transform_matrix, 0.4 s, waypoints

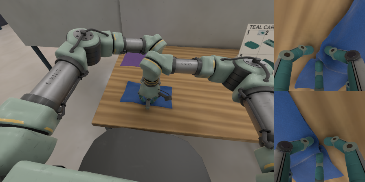R 429 3 816, 1 0 -100, -49 87 -1, 30, tips 0 -23 147, 17 10 147, -23 14 146. L 564 0 816, 0 0 -100, -51 -86 0, 31, tips 0 21 147, 19 -12 146, -23 -14 147. Base. Head 9 49. Camera 102 11 1278, 65 10 -75, 15 -99 0
right matrix: -0.872 -0.490 0.008 0.429 -0.490 0.872 -0.001 0.003 -0.006 -0.005 -1.000 0.816; gripper: 0.030; thumb: 0.000 -0.023 0.147; index: 0.017 0.010 0.147; middle: -0.023 0.014 0.146
left matrix: 0.859 -0.512 -0.002 0.564 -0.512 -0.859 0.001 0.000 -0.002 0.000 -1.000 0.816; gripper: 0.031; thumb: 0.000 0.021 0.147; index: 0.019 -0.012 0.146; middle: -0.023 -0.014 0.147
base: 0.000 0.000 0.000
head: 0.149 0.849

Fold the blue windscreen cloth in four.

right matrix: -0.872 -0.490 0.001 0.433 -0.490 0.872 -0.001 0.004 0.000 -0.001 -1.000 0.812; gripper: 0.016; thumb: 0.000 -0.015 0.147; index: 0.009 0.005 0.147; middle: -0.018 0.010 0.146
left matrix: 0.860 -0.510 0.002 0.562 -0.510 -0.860 0.002 0.002 0.001 -0.003 -1.000 0.812; gripper: 0.017; thumb: 0.000 0.013 0.147; index: 0.013 -0.007 0.146; middle: -0.017 -0.010 0.147
head: 0.152 0.850
